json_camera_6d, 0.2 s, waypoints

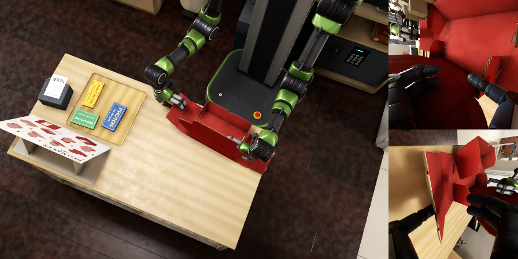R -65 -91 1823, 64 63 45, 60 -2 -80, 46, tips 0 -33 130, 12 30 130, -12 30 130. L 156 68 1754, -68 -22 70, 55 47 68, 47, tips 0 33 130, 12 -30 130, -12 -30 130. Base. Camera 2548, 1 -32 -95
{"right": {"position": [-0.065, -0.091, 1.823], "rotation": [0.491, -0.779, 0.389, 0.596, -0.025, -0.803], "gripper": 0.046, "thumb": [0.000, -0.033, 0.130], "index": [0.012, 0.030, 0.130], "middle": [-0.012, 0.030, 0.130]}, "left": {"position": [0.156, 0.068, 1.754], "rotation": [0.482, -0.853, 0.201, 0.553, 0.474, 0.685], "gripper": 0.047, "thumb": [0.000, 0.033, 0.130], "index": [0.012, -0.030, 0.130], "middle": [-0.012, -0.030, 0.130]}, "base": [0.000, 0.000, 0.000]}

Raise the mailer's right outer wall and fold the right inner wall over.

{"right": {"position": [-0.026, -0.086, 1.771], "rotation": [0.489, -0.782, 0.387, 0.558, -0.061, -0.828], "gripper": 0.045, "thumb": [0.000, -0.032, 0.129], "index": [0.012, 0.031, 0.131], "middle": [-0.012, 0.031, 0.131]}, "left": {"position": [0.154, 0.067, 1.767], "rotation": [0.488, -0.856, 0.173, 0.538, 0.451, 0.712], "gripper": 0.060, "thumb": [0.000, 0.053, 0.133], "index": [0.012, -0.031, 0.130], "middle": [-0.012, -0.031, 0.130]}, "base": [0.000, 0.000, 0.000]}
